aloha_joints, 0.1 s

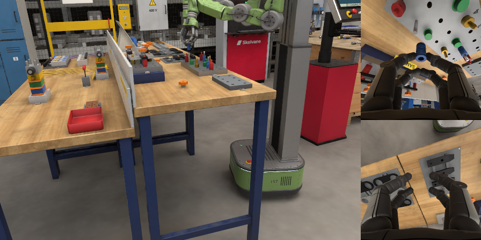R joints 26 10 91 15 111 158 -5, 511 -407 1070, 0 0 -100, 0 100 0, 36, tips 18 -26 146, 18 26 147, -18 26 147, -18 -26 147. L joints -33 1 91 18 28 -139 44, 532 30 1031, 22 35 -91, -83 55 1, 15, tips 19 15 146, 18 -16 146, -18 -6 143, -18 5 143. Torso joints 731. Base. Camera 595 1767 1225, 0 -93 -37, -100 2 -4
[-0.569, 0.019, 1.588, 0.314, 0.484, -2.425, 0.763, 0.12, 0.019, 0.015, 0.146, 0.018, -0.016, 0.146, -0.018, -0.006, 0.143, -0.018, 0.005, 0.143, 0.453, 0.174, 1.595, 0.264, 1.944, 2.754, -0.079, 0.28, 0.018, -0.026, 0.146, 0.018, 0.026, 0.147, -0.018, 0.026, 0.147, -0.018, -0.026, 0.147, 0.731, 0.000, 0.000, 0.000]

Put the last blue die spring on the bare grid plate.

[-0.619, 0.103, 1.540, 0.241, 0.486, -2.426, 0.876, 0.01, 0.019, 0.002, 0.141, 0.018, 0.003, 0.138, -0.018, 0.002, 0.139, -0.018, -0.003, 0.139, 0.451, 0.172, 1.599, 0.262, 1.943, 2.756, -0.079, 0.28, 0.018, -0.026, 0.147, 0.018, 0.026, 0.147, -0.018, 0.026, 0.147, -0.018, -0.026, 0.147, 0.731, 0.000, 0.000, 0.000]
